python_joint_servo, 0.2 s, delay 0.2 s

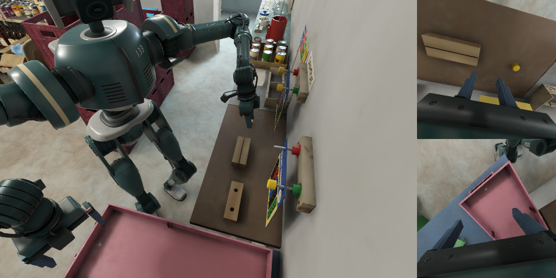R joints -17 111 13 121 105 -76 34, 355 -368 182, 0 0 -100, 0 100 0, 110. L joints 91 71 -101 124 70 -79 81, 410 312 102, 23 11 -97, -42 91 0, 44. Torso joints 380. Base. Camera 684 -270 706, -43 49 -76, 76 65 0
right.servo_j([-0.304, 1.939, 0.234, 2.105, 1.835, -1.319, 0.598])
right.gripper.move(0.110)
left.servo_j([1.584, 1.236, -1.769, 2.161, 1.218, -1.371, 1.415])
left.gripper.move(0.044)
torso.move(0.380)
base.move(0.000, 0.000, 0.000)

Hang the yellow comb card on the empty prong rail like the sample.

right.servo_j([-0.305, 1.940, 0.234, 2.105, 1.835, -1.319, 0.599])
left.servo_j([1.535, 1.400, -1.763, 1.988, 1.441, -1.349, 1.043])
